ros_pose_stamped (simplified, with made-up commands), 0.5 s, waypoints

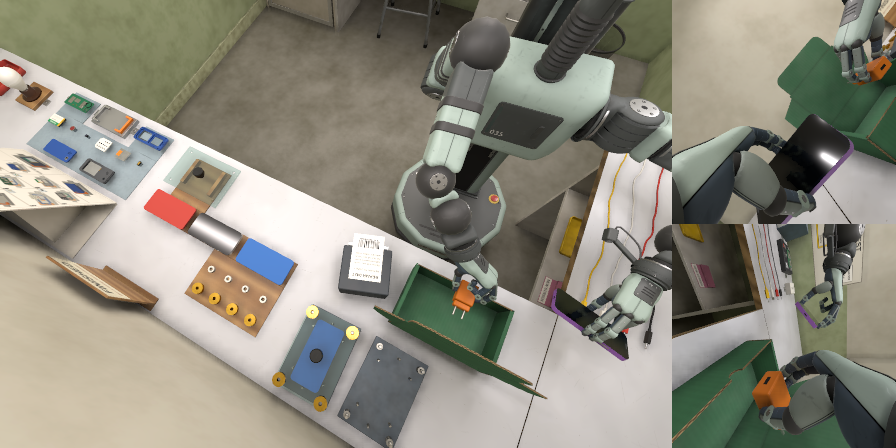R 569 -3 125, 51 5 -86, 5 99 9, 32, tips 13 15 105, 20 60 105, 5 60 105, -8 36 47. L 536 222 151, 52 -16 -84, -80 25 -55, 65, tips 12 -3 104, 20 -80 106, 5 -81 105, -9 -36 48. Base. Camera 740 -191 809, -29 -18 -94, -39 92 -6
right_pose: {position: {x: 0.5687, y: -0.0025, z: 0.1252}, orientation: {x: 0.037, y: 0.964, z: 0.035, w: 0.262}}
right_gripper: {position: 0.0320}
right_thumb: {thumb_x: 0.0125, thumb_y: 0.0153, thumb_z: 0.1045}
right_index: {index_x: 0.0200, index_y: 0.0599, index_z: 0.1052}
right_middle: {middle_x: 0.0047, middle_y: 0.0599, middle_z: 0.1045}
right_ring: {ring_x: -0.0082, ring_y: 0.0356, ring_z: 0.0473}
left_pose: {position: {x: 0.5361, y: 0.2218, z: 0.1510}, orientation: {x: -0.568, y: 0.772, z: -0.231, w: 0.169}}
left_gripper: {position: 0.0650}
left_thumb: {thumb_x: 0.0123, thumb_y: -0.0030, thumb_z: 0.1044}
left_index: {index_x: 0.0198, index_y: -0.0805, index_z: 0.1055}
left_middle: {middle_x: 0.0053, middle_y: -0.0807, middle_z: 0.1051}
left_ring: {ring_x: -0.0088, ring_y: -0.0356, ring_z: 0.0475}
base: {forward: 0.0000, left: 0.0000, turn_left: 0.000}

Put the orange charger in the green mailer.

right_pose: {position: {x: 0.6303, y: 0.0471, z: 0.0622}, orientation: {x: 0.040, y: 0.975, z: 0.037, w: 0.215}}
right_gripper: {position: 0.0172}
right_thumb: {thumb_x: 0.0144, thumb_y: 0.0461, thumb_z: 0.0946}
right_index: {index_x: 0.0179, index_y: 0.0443, index_z: 0.1005}
right_middle: {middle_x: 0.0044, middle_y: 0.0455, middle_z: 0.0987}
right_ring: {ring_x: -0.0082, ring_y: 0.0357, ring_z: 0.0473}
left_pose: {position: {x: 0.5360, y: 0.2217, z: 0.1514}, orientation: {x: -0.568, y: 0.772, z: -0.231, w: 0.169}}
left_gripper: {position: 0.0505}
left_thumb: {thumb_x: 0.0142, thumb_y: -0.0360, thumb_z: 0.0990}
left_index: {index_x: 0.0198, index_y: -0.0635, index_z: 0.1065}
left_middle: {middle_x: 0.0051, middle_y: -0.0637, middle_z: 0.1039}
left_ring: {ring_x: -0.0088, ring_y: -0.0366, ring_z: 0.0465}
base: {forward: 0.0001, left: -0.0001, turn_left: 0.000}
